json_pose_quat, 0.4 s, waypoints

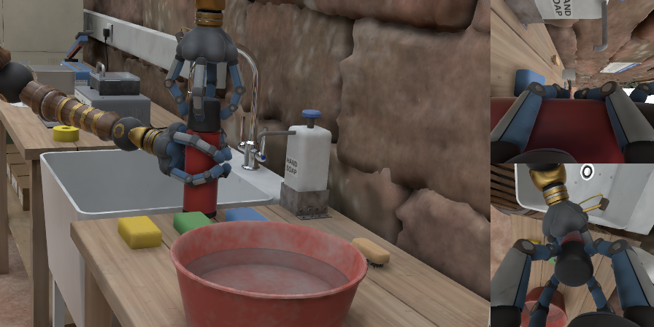R 693 -193 1102, -1 0 -100, 84 -54 -1, 66, tips 0 -41 178, 44 1 178, 0 45 178, -41 1 179. L 724 -245 994, 50 -87 -5, 63 32 70, 16, tips 0 18 171, 19 0 171, -1 -18 171, -16 0 171. Camera 117 -1608 1387, 42 87 -25, 91 -42 7
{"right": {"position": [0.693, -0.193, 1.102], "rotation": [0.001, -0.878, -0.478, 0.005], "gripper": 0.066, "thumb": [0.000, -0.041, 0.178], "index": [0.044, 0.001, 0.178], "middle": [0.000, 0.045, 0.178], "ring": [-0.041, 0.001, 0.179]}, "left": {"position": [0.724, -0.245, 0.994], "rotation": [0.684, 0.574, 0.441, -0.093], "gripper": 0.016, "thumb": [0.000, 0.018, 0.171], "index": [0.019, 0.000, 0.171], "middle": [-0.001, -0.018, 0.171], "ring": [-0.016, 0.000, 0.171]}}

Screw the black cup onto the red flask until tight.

{"right": {"position": [0.692, -0.193, 1.100], "rotation": [0.005, -0.878, -0.478, 0.005], "gripper": 0.071, "thumb": [0.000, -0.043, 0.178], "index": [0.047, 0.001, 0.179], "middle": [0.000, 0.047, 0.179], "ring": [-0.044, 0.001, 0.179]}, "left": {"position": [0.725, -0.245, 0.995], "rotation": [0.675, 0.580, 0.447, -0.092], "gripper": 0.001, "thumb": [-0.002, 0.007, 0.165], "index": [0.004, -0.012, 0.164], "middle": [0.015, -0.003, 0.163], "ring": [-0.007, 0.014, 0.166]}}
